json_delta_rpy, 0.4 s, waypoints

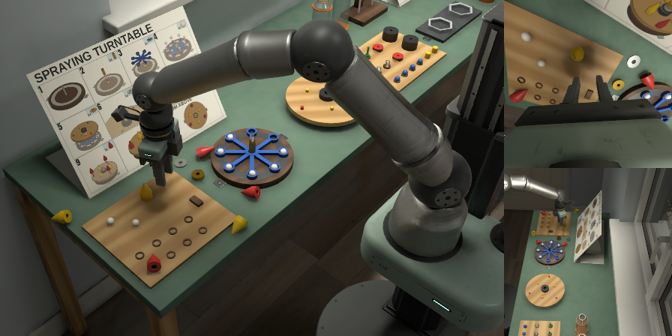R 336 -481 73, 0 0 -100, -89 -46 0, 31. Camera 882 282 978, -53 -49 -69, -68 73 1

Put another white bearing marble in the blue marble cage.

{"arm": {"position": {"x": 93.2, "y": 8.0, "z": 0.2}, "rotation": {"roll": -0.2, "pitch": -0.2, "yaw": -0.1}}}
